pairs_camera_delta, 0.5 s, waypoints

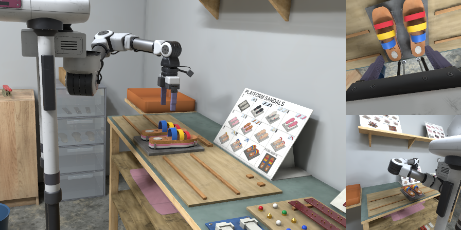R -20 -42 1477, -6 97 24, 37 24 -90, 98. Base. Camera 508, 6 -97 -25

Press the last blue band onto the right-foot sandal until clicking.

position x=-1 y=+0 z=+0 rotation rx=+0.2 ry=-0.1 rz=+0.1 grip=+12 | base forward=+0 left=+0 turn_left=+0.0
